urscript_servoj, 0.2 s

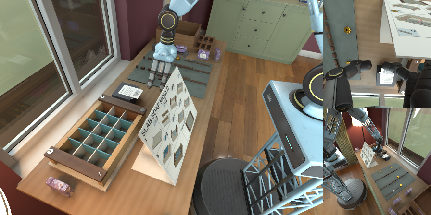R joints 47 35 28 115 -27 36 -81, 599 -252 186, 1 0 -100, 20 98 0, 25, tips 0 -26 158, 30 125 157, 0 23 160, -30 122 160. Torso joints 605. Base. Camera 549 500 726, 4 -70 -72, -99 -12 6
servoj([0.8256, 0.6148, 0.4809, 1.9997, -0.4635, 0.6214, -1.4073])
rq_move(212)
set_thumb([0.000, -0.026, 0.158])
set_index([0.030, 0.125, 0.157])
set_middle([0.000, 0.023, 0.160])
set_ring([-0.030, 0.122, 0.160])
set_torso([0.605])
set_base([0.000, 0.000, 0.0000])

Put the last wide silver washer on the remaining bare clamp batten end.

servoj([0.8733, 0.6163, 0.4305, 1.9887, -0.4309, 0.6122, -1.3585])
rq_move(213)
set_thumb([0.000, -0.026, 0.157])
set_middle([0.000, 0.024, 0.160])
set_ring([-0.030, 0.125, 0.156])
set_torso([0.604])
set_base([0.000, 0.000, -0.0005])
